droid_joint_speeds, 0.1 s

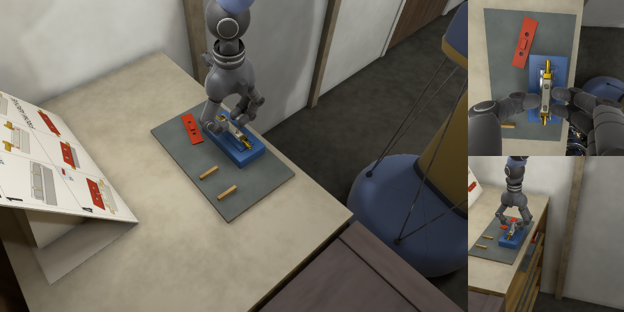R joints 111 30 -118 99 -70 15 -37, 802 -163 870, 1 0 -100, -97 -24 -1, 17, tips 0 -20 159, 15 18 160, -15 19 161. Torso joints 585. Base. Camera 998 319 1422, -23 -57 -79, -91 41 -2

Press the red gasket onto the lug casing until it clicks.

[-0.02, 0.03, 0.12, -0.08, -0.14, 0.02, 0.77, 0.88, 0.000, 0.000, 0.000, 0.000, 0.000, 0.000, 0.000, 0.000, 0.000, 0.000, 0.000, 0.000, 0.00]
